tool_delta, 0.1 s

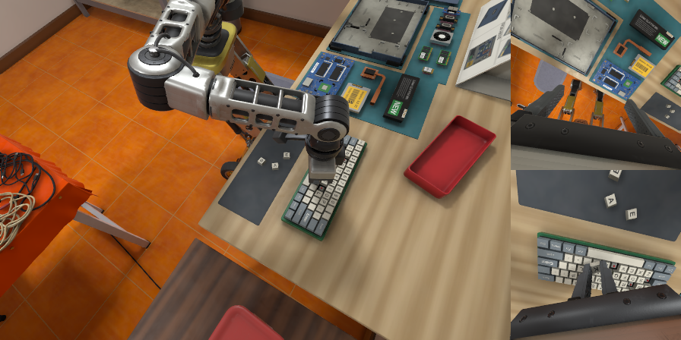R 85 543 268, 0 100 0, 8 0 100, 16. L 220 333 746, 0 100 0, -23 0 -97, 110. Base. Camera 1424, -10 88 47, 99 11 0

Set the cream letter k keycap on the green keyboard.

R488489502500500534492 L500500500 B500500500
